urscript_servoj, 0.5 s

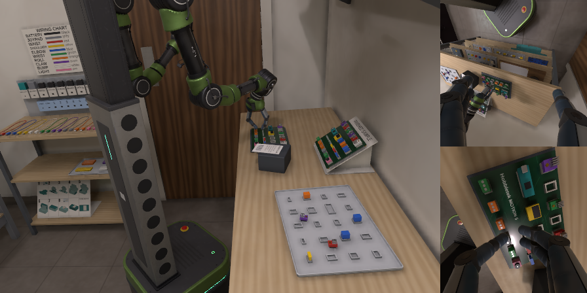R joints 0 7 85 29 -109 63, 491 -183 77, 7 -10 -99, 53 -84 12, 17, tips 0 -18 145, 12 16 146, -12 17 147. L joints 6 -3 130 0 -101 -132, 441 191 270, 0 -48 -88, 68 64 -36, 126, tips 0 75 145, 12 -74 147, -12 -74 147. Torso joints 754. Base. Camera -516 -1174 679, 54 71 -44, 76 -64 -10
servoj([-0.0001, 0.1306, 1.4895, 0.5116, -1.9014, 1.1042]) # right
rq_move(221) # right
set_thumb([0.000, -0.018, 0.145]) # right
set_index([0.012, 0.016, 0.146]) # right
set_middle([-0.012, 0.017, 0.147]) # right
servoj([0.1000, -0.0601, 2.2669, -0.0022, -1.7551, -2.2998]) # left
rq_move(0) # left
set_thumb([0.000, 0.075, 0.145]) # left
set_index([0.012, -0.074, 0.147]) # left
set_middle([-0.012, -0.074, 0.147]) # left
set_torso([0.754])
set_base([0.000, 0.000, 0.0000])

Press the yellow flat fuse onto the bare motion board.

servoj([0.4742, -0.0850, 1.9055, 0.6088, -1.9045, 1.4718]) # right
rq_move(216) # right
set_thumb([0.000, -0.019, 0.146]) # right
set_index([0.012, 0.018, 0.146]) # right
servoj([0.0991, -0.0583, 2.2642, -0.0034, -1.7547, -2.2994]) # left
